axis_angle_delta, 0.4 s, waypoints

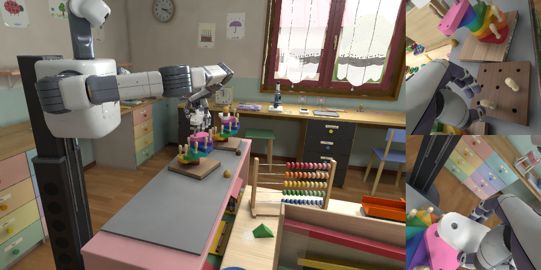R 453 140 1039, 0 4 -100, -98 19 0, 52, tips 15 12 124, 24 77 126, 6 80 126, -10 43 56, -22 42 50. L 457 333 915, 0 0 -100, -25 97 0, 21, tips 16 -29 125, 24 -65 125, 6 -65 125, -10 -40 66, -21 -39 59. Base. Camera 513 -939 1322, -3 95 -32, 100 3 1

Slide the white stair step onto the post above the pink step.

right position: -0.1 0.0 -2.1; gripper: 3.7; thumb: 0.1 2.1 -0.3; index: -0.1 -1.0 -0.1; middle: 0.0 -1.1 -0.2; ring: 0.0 0.0 0.0; little: 0.0 0.0 0.0
left position: 0.0 0.0 -2.8; gripper: 2.2; thumb: 0.0 0.1 -0.1; ring: 0.0 0.1 0.0; little: 0.0 0.0 -0.1
base: 0.0 0.0 0.0
